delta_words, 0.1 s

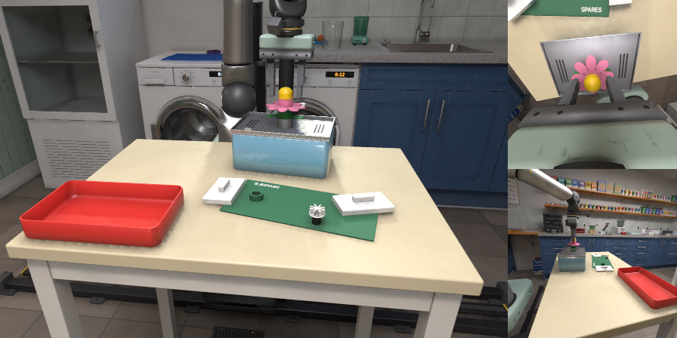R 70 185 829, 0 100 0, -96 0 27, 51. Camera 360, 0 41 91, 100 1 0

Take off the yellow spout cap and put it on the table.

R right 0 close 40
